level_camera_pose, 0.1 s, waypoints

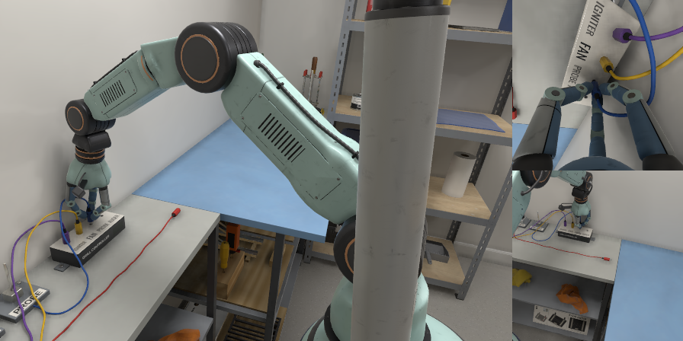R -371 482 737, -16 99 5, -92 -17 36, 8, tips 0 -16 146, 9 5 147, -8 4 147. Base. Camera 556, 3 42 91, 100 -7 0
R407621434484599505408483536008t500500500i500500500m500500500 B500500500

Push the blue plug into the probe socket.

R407621433484599505408483536016t500522488i472485478m528485478
